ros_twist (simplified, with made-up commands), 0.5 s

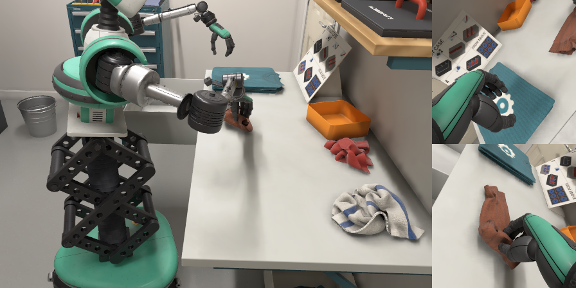R 493 -36 849, -2 -1 -100, 62 78 -2, 3, tips 15 48 122, 20 67 125, 4 64 125, -13 61 122, -28 63 109. L 564 403 974, 0 0 -100, -79 61 0, 45, tips 15 -16 124, 21 -77 125, 4 -77 125, -12 -77 121, -28 -80 109. Base. Camera 30 -1280 1520, 25 82 -51, 96 -28 2

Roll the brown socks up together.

right_twist: {linear: {x: 0.068, y: 0.102, z: 0.065}, angular: {x: -0.44, y: 0.27, z: 0.44}}
right_gripper: {position: 0.000}
right_thumb: {thumb_x: 0.000, thumb_y: 0.000, thumb_z: 0.000}
right_index: {index_x: 0.000, index_y: 0.000, index_z: 0.000}
right_middle: {middle_x: 0.000, middle_y: 0.000, middle_z: 0.000}
right_ring: {ring_x: 0.000, ring_y: 0.000, ring_z: 0.000}
right_little: {little_x: 0.000, little_y: 0.000, little_z: 0.000}
left_twist: {linear: {x: 0.000, y: 0.000, z: 0.000}, angular: {x: 0.00, y: 0.00, z: 0.00}}
left_gripper: {position: 0.046}
left_thumb: {thumb_x: 0.000, thumb_y: 0.000, thumb_z: 0.000}
left_index: {index_x: 0.000, index_y: 0.000, index_z: 0.000}
left_middle: {middle_x: 0.000, middle_y: 0.000, middle_z: 0.000}
left_ring: {ring_x: 0.000, ring_y: 0.000, ring_z: 0.000}
left_little: {little_x: 0.000, little_y: 0.000, little_z: 0.000}
cmd_vel: {linear: {x: 0.000, y: 0.000}, angular: {z: 0.000}}
